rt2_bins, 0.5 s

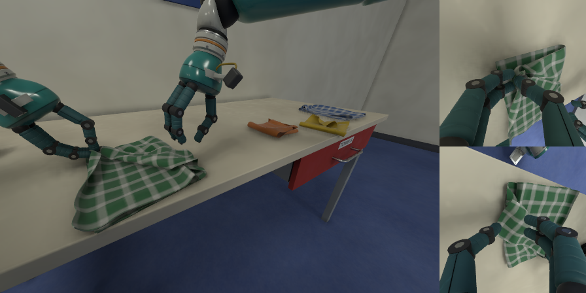R 473 62 868, -19 28 -94, -73 61 33, 35, tips 0 -26 146, 12 26 147, -12 25 146. L 477 289 833, 25 -40 -88, 45 -75 48, 0, tips 0 11 146, 12 -5 147, -12 -3 147. Base. Head 0 26. Camera 192 0 977, 90 0 -44, 0 -100 0

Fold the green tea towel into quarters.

0 125 125 129 138 151 67 185 128 128 128 128 128 128 128 128 128 128 128 128 128 128 128 255 128 128 128 128 128 128 128 128 128 128 128 128 128 128
